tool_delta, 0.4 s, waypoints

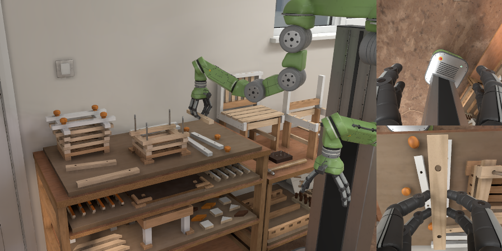R 65 581 1841, 1 100 1, -86 1 -50, 22, tips 18 -19 146, 18 19 146, -18 18 146, -18 -20 146. L 485 660 1179, 0 100 0, -77 0 64, 126, tips 18 74 147, 18 -74 147, -18 -74 147, -18 74 147. Base. Camera 770, 0 33 95, 100 -1 0

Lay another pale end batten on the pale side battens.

R487616445499500500485t500518492i500473487m500472487r500528487 L500500500
